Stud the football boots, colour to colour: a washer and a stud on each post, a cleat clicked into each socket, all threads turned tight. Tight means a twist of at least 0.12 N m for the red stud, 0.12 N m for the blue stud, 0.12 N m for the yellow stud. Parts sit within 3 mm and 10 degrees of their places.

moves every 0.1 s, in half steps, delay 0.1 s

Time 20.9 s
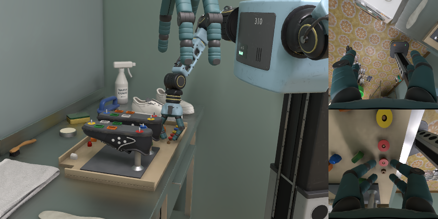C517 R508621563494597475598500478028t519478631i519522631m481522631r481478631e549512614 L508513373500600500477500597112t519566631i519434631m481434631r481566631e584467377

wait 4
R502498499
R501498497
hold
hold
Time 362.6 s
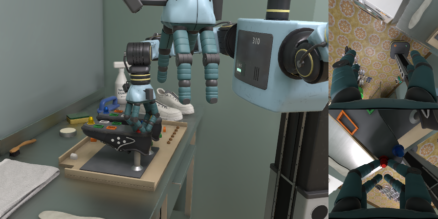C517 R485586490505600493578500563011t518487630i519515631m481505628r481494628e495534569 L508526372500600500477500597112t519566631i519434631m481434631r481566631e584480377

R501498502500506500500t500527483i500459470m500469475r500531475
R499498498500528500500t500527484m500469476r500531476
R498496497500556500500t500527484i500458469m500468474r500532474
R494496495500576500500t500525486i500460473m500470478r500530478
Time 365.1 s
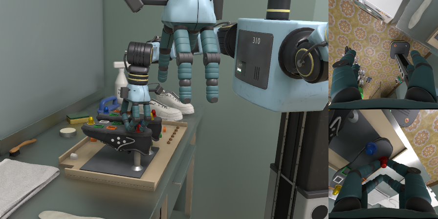C517 R479586491493600495557500418010t517488630i519514631m481504627r481495628e496537569 L508526373500600500477500597112t519566631i519434631m481434631r481566631e584479377

hold
hold
R498498501500512500500
R498498504500522500500t502526485i499459469
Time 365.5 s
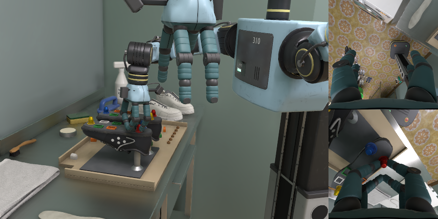C517 R479586491493600495556500417010t517488630i519514631m481504627r481495628e496537569 L508526373500600500477500597112t519566631i519434631m481434631r481566631e584479377

R498498504500522500500i499459469
Ri499459469
Ri499459470m500469476r500531476
Ri499459470
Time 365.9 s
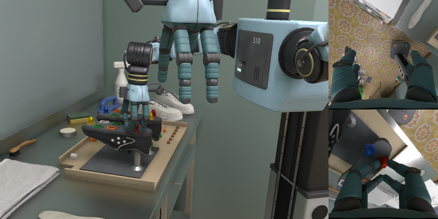C517 R478586491493600496548500412010t517488630i519514630m481504627r481495628e496537569 L508526372500600500477500597112t519566631i519434631m481434631r481566631e584479377

Ri498459470
Ri498459470
Rt501514494i499476488m500483490r500517490
R500496500t500499500i500500499m500500499r500501500
Rt500498500i500502500m500502500r500498500
Rt500497500i500504500m500504500r500496500
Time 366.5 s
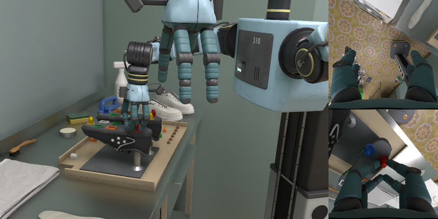C517 R478586491493600496548500412014t517486630i519516631m481507628r481493628e496537569 L508526372500600500477500597112t519566631i519434631m481434631r481566631e584479377

hold
hold
R502492503t501499500i500499500m500505501r500495501
R502480503t501498500i500499500m500507502r500493502
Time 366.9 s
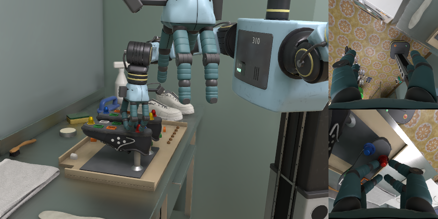C517 R478585491493600496547500412018t517484630i519519631m481510628r481490628e495537569 L508526372500600500477500597112t519566631i519434631m481434631r481566631e584479377

R499464503500498500500i500500501m500507502r500493502
R497448502500494500500t501498501i500501500m500506502r500494502
R481438508500486500500i500501500
R456436518498478501500m500503501
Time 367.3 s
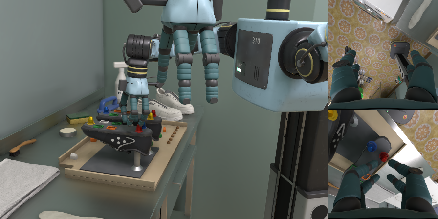C517 R477578491493600496550500414021t518481631i519519631m481517630r481483631e495534568 L508526372500600500477500597112t519566631i519434631m481434631r481566631e584479377

R433448526500470500500e497468507
R418464532500464500500
R409482533500460500500
R407498534499458503500
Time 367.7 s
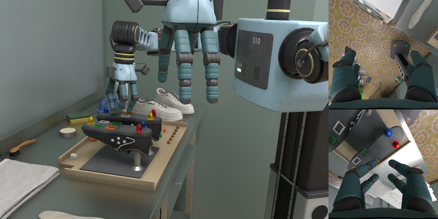C517 R464571496495600494566499425021t519481631i519519631m481518631r481482631e495530569 L508526372500600500477500597112t519566631i519434631m481434631r481566631e584480377

R407508534499458503500
R410518535499460503500
R416528533499462503500
R426536531501468502500
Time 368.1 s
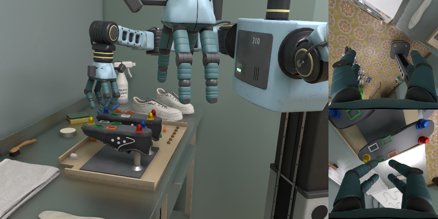C517 R449573501496600492582499442021t519481631i519519631m481519631r481482631e494530568 L508526372500600500477500597112t519566631i519434631m481434631r481566631e584480377

R442538525501476502500
R459534518499484503500
R475526512
hold
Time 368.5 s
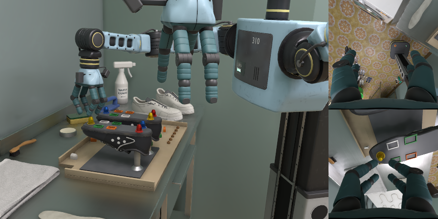C517 R440579504497600492588499452021t519481631i519519631m481519631r481482631e494531566 L508526372500600500477500597112t519566631i519434631m481434631r481566631e584480377

R498506504501500502500
hold
hold
hold
